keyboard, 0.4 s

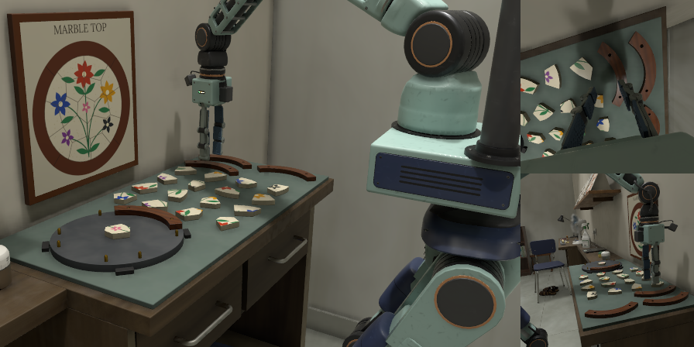R -111 396 1416, -1 100 0, 46 1 89, 50. Base. Camera 468, 1 31 95, 100 -4 0

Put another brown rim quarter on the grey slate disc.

> d8 f7 w34
